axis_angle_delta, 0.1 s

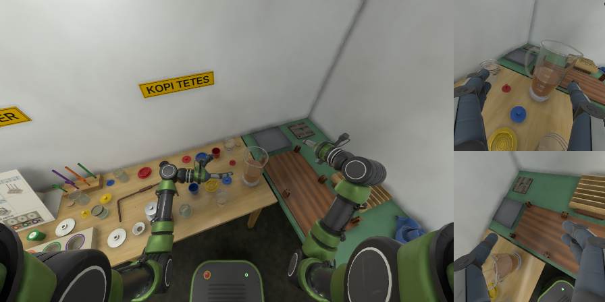R 525 -366 365, 63 -25 -73, -59 -77 -25, 105, tips 0 -62 146, 12 61 146, -12 61 146. L 558 33 216, 61 -74 -28, -75 -65 11, 126, tips 0 72 146, 12 -71 147, -12 -71 147. Base. Head 0 52. Camera 108 0 896, 62 0 -78, 0 -100 0

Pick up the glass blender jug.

right position: 0.0 0.0 0.0; gripper: 10.6; thumb: 0.0 0.0 0.0; index: 0.0 0.0 0.0; middle: 0.0 0.0 0.0
left position: 0.6 -6.3 -2.8; rotation: -0.14 -0.39 -0.91 17.6; thumb: 0.0 0.0 0.0; index: 0.0 0.0 0.0; middle: 0.0 0.0 0.0
base: 0.0 0.0 0.0
